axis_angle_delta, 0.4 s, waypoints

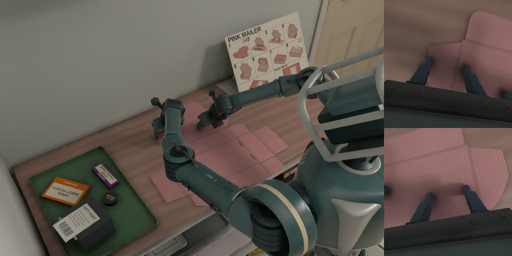R 650 -39 18, 54 -4 -84, -7 -100 0, 60. L 699 128 18, 42 -4 -91, -7 -100 1, 60. Base. Camera -245 635 1021, 61 -41 -68, -56 -83 0

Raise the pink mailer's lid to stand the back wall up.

right position: -1.6 -0.8 -2.0; rotation: 0.03 0.40 0.92 2.7; gripper: 6.0
left position: -1.6 -0.3 -0.8; rotation: -0.14 0.19 0.97 1.9; gripper: 6.0
base: 0.1 0.0 0.0
